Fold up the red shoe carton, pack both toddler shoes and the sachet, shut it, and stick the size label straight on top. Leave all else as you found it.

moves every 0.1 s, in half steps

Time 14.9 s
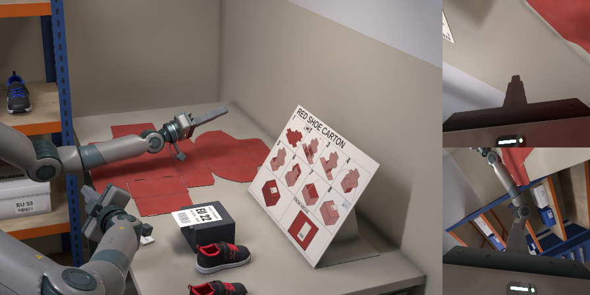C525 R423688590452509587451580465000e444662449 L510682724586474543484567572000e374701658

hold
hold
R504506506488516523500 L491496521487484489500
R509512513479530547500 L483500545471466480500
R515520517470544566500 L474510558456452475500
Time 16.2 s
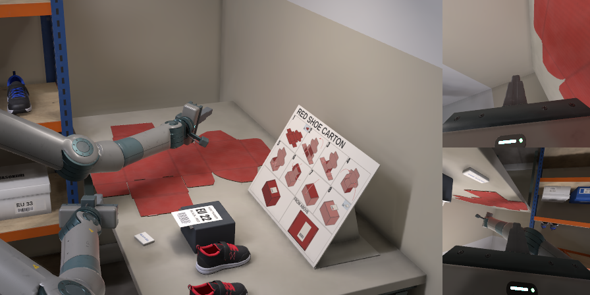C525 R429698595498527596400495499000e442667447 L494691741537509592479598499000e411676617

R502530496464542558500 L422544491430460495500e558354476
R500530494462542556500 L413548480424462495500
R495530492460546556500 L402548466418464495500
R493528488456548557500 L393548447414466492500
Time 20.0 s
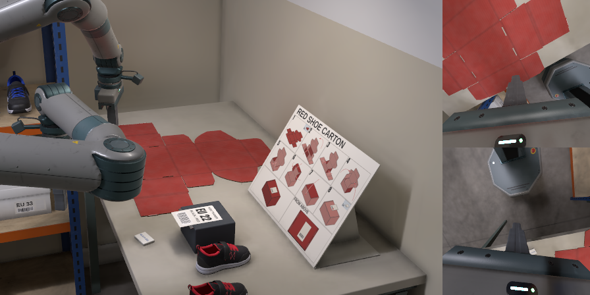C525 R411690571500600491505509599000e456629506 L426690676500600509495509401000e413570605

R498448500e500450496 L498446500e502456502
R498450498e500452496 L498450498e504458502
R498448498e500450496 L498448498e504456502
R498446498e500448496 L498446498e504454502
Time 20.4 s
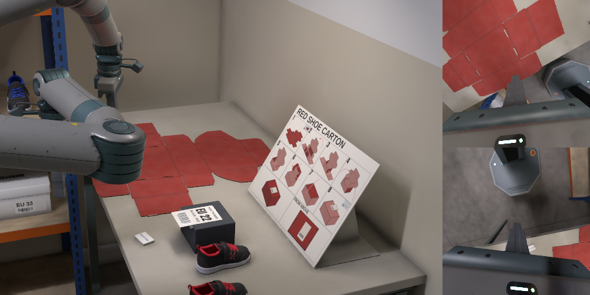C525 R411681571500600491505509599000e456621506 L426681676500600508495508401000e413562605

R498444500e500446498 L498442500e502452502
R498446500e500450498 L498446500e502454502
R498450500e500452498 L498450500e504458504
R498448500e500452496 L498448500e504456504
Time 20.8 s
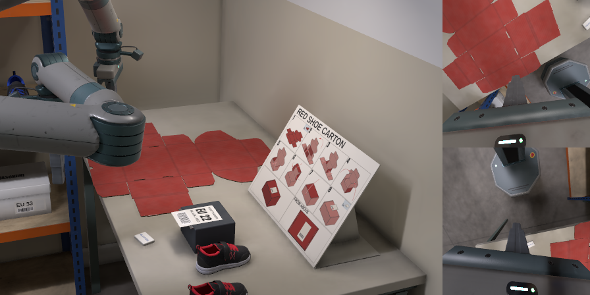C525 R411672571500600491505509599000e456612506 L426672676500600509495509401000e413553605

R498446500e500448496 L498446498e504452502
R498442498e500444496 L498442498e502450502
R496444498e500446496 L496444498e502452502
R496446498e500448496 L496446500e502454502
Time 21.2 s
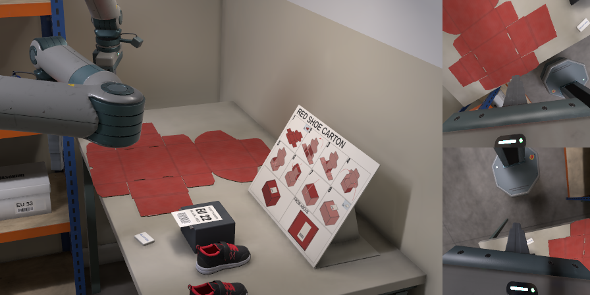C525 R411663571500600491505509599000e456603506 L426663676500600509495509401000e413543605

R498450500e500452496 L496448500e504456504
R498456500e498456496 L498454500e506460506
R498466500e498464496 L498466498e506468506
R498478498 L498480498
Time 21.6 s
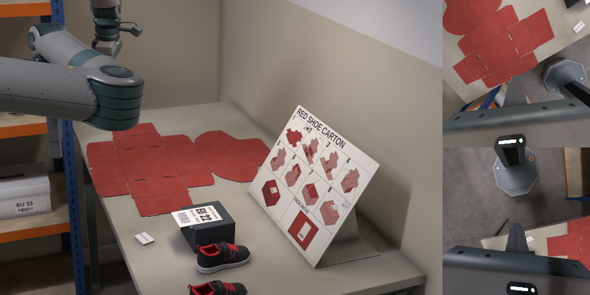C525 R411656571500600491505509599000e455595506 L426656676500600509495509401000e414535605

R498490498
hold
hold
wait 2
B502501502
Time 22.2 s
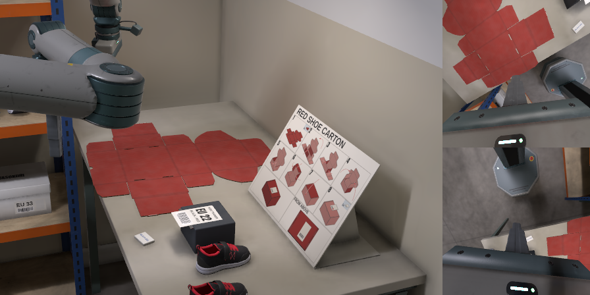C525 R411656571500600491505509599000e455594506 L426656676500600509495509401000e414534605

B509503507
B518507515
B527511523
B535515529
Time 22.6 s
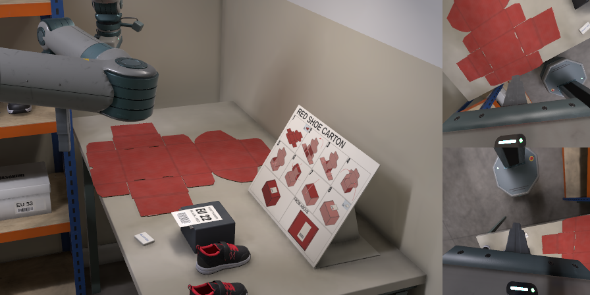C525 R416655580500600491500509600000e462594515 L426655686500600509499509400000e417534613

B542517534
B547519539
B549521542
B550522543
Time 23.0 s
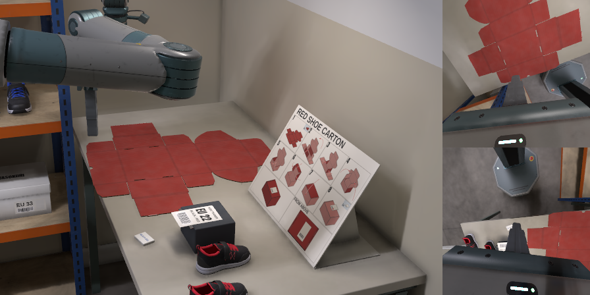C525 R427656606501600491489509599000e479594544 L425656712499600509510509401000e424534636

B550521543
B548520541
B544519538
B538517533
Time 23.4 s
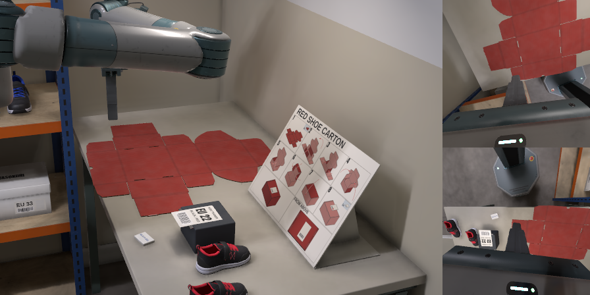C525 R435656632502600491478509597000e494593577 L421656737498600508522508403000e428534663

B532513527
B524509520
B515505513
hold
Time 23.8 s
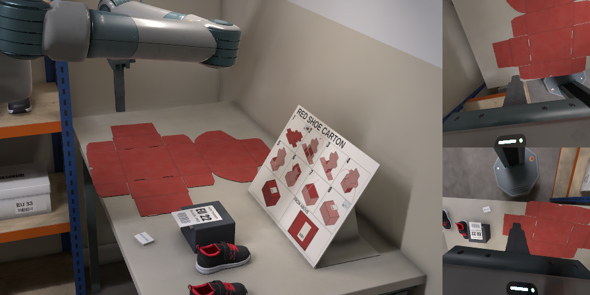C525 R437656645503600491473509596000e500593596 L417656749497600508527508404000e429533677

hold
hold
hold
hold
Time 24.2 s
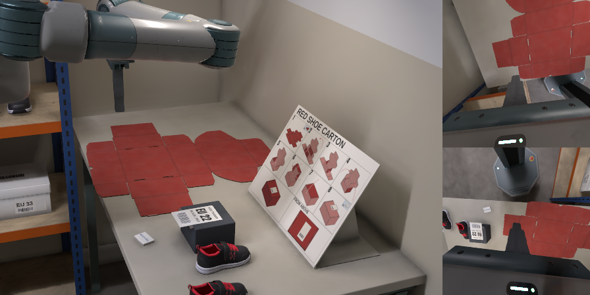C525 R437655643503600492473509596000e500593596 L417655747498600508527509404000e429534676

hold
hold
hold
hold
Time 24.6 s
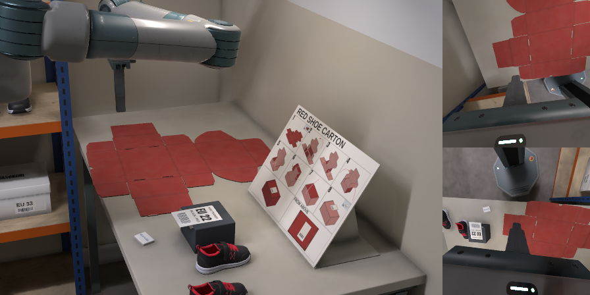C525 R437656644503600491473509596000e500594596 L417656748497600508527508404000e429534677

hold
hold
hold
R498504500 L498504500
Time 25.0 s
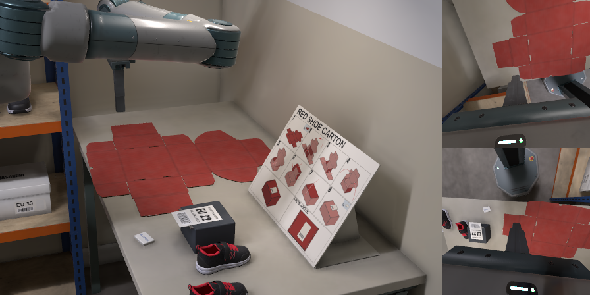C525 R437655644503600491473509596000e500593596 L417656748497600508527509404000e429534677

R498536500 L492536501
R496572502 L484570503500498500500
R496600504 L478600507
R498610506500498500500 L475610508
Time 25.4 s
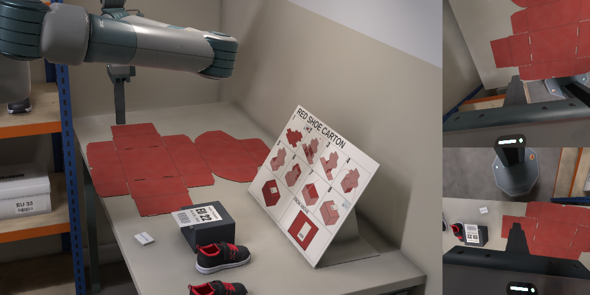C525 R437667644503600491473509596000e499600595 L415667749497600508527508404000e429540681

R498612506 L475612508
R498612504 L476612506502498498500
R496612504 L476610506e508598537
R496610504 L474610506e510610527
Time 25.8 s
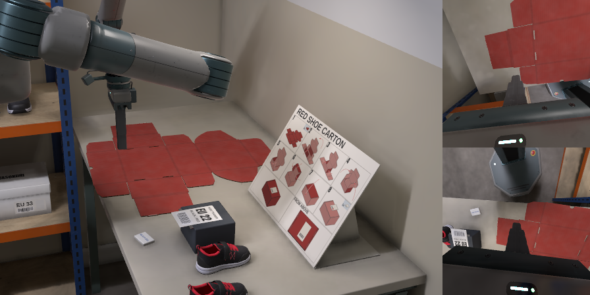C525 R437687645503600491472510596000e496612593 L411687750497600508528508405000e429552691

R496610506 L473610508e513624515
R498610506502498500500 L471610508e505626518
R498612504e487538491 L467612508500500500500e504632506
R498606504e477552490 L467604508e495620510
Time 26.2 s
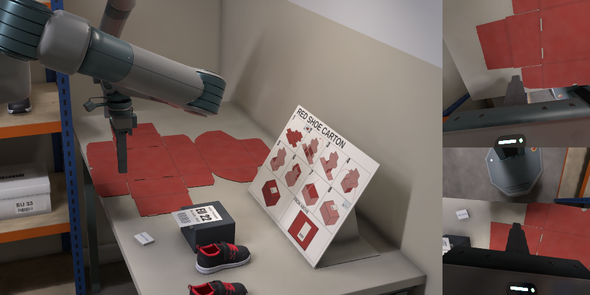C525 R436706646502600491471509595000e492622592 L406706752497600508529508405000e431573693

R498574504 L476574502
hold
hold
L498498498
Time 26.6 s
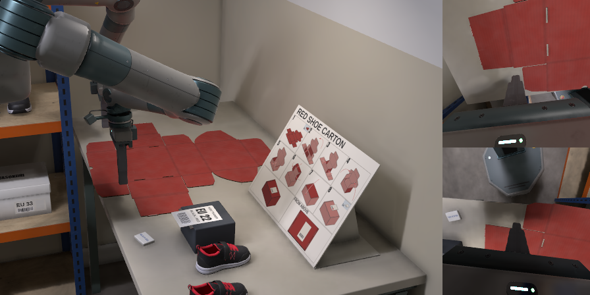C525 R436713647503600491471509595000e489627591 L404713752497600508529508405000e430583694

hold
R500498498
hold
hold
R500498498 L500496498
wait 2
R500498498
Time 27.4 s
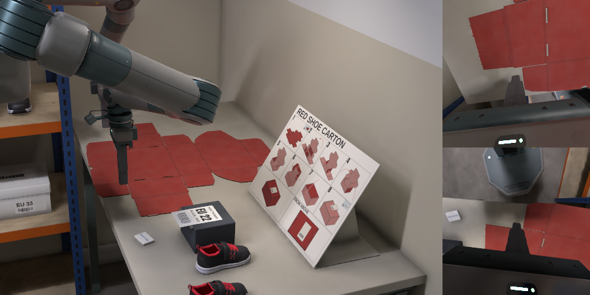C525 R437713647503600491471509595000e490627591 L405713752497600508528509405000e430583694

hold
hold
R498528504500508500500 L498528496500492500500e498536496
R495554510500514500500 L501556492500484500500e499568486
R495562510500514500500 L501564492500484500500e497576486
